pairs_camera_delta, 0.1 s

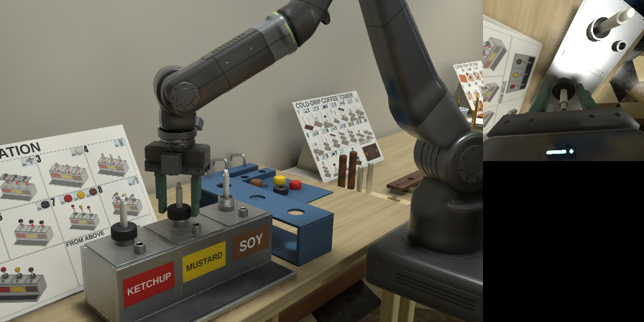R -117 87 963, -1 96 28, 98 7 -20, 53. Base. Camera 503, 1 -96 -28

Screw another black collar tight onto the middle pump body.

position x=+0 y=+0 z=+0 rotation rx=+0.3 ry=-26.4 rz=-7.7
